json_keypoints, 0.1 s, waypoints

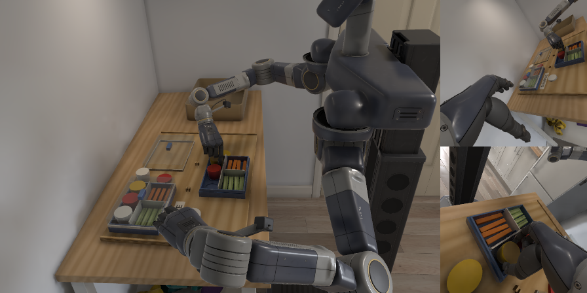R 444 -158 56, 1 -1 -100, -50 87 -1, 28, tips 15 16 124, 15 74 125, 6 45 63, -10 43 56, -22 42 51. L 403 438 248, 26 -31 -91, -59 70 -41, 96, tips 15 12 123, 21 -106 124, 4 -106 125, -13 -107 122, -28 -104 102. Base. Camera 230 926 788, 15 -84 -52, -99 -14 -6
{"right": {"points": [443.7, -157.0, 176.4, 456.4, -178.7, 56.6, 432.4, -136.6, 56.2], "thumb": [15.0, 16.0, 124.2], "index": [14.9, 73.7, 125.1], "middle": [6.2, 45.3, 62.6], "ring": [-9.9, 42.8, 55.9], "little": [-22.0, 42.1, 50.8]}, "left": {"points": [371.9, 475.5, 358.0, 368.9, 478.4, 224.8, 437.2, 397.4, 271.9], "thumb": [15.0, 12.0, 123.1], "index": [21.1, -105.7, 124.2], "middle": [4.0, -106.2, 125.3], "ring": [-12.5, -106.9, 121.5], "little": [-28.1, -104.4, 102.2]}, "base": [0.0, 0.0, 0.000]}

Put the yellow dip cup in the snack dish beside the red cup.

{"right": {"points": [444.2, -157.1, 176.3, 457.3, -179.3, 56.5, 432.1, -135.7, 56.2], "thumb": [15.0, 14.0, 124.2], "index": [15.9, 75.7, 125.1], "middle": [6.3, 44.5, 63.1], "ring": [-9.9, 41.4, 55.9], "little": [-21.6, 42.1, 50.7]}, "left": {"points": [371.8, 474.7, 358.4, 368.8, 477.7, 225.2, 437.1, 396.7, 272.3]}, "base": [0.3, 0.4, 0.000]}
